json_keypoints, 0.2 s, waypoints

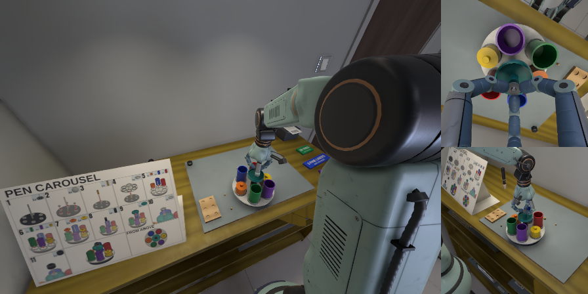R 399 -137 164, 0 0 -100, 11 99 0, 18, tips 0 -18 132, 14 8 132, -14 8 133. Base. Camera 51 177 649, 72 -30 -62, -38 -93 0
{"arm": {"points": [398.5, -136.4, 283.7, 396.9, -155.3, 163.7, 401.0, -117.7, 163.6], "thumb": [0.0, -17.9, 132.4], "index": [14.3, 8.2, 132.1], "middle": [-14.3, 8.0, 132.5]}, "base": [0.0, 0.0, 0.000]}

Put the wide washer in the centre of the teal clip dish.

{"arm": {"points": [398.6, -136.4, 279.6, 397.7, -147.9, 159.7, 400.2, -125.1, 159.6], "thumb": [0.0, -10.5, 127.9], "index": [4.2, 2.7, 124.9], "middle": [-3.9, 2.3, 125.2]}, "base": [-0.1, 0.1, 0.000]}
